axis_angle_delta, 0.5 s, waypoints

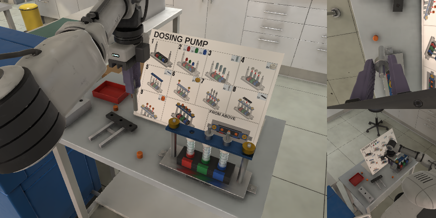R 608 -247 229, -1 -1 -100, 100 9 -1, 21. Base. Camera 167 -597 579, 68 41 -61, 50 -86 -1

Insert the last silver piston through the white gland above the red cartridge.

position: 2.2 -16.1 0.7; rotation: -0.02 0.11 -0.99 3.7; gripper: 1.3
